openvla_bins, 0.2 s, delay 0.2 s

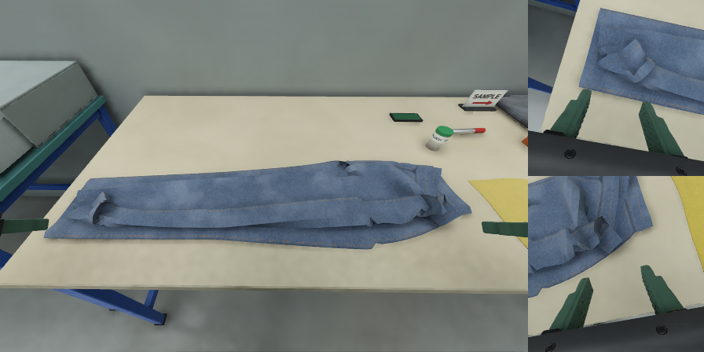R 437 92 364, 1 18 98, 100 1 -2, 60. L -444 89 375, -1 17 98, 100 0 1, 60. Base. Head 0 48. Camera 460, 0 -67 -74

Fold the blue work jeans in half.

128 121 131 116 114 108 137 129 123 135 115 128 128 141 128 128 128 128 128
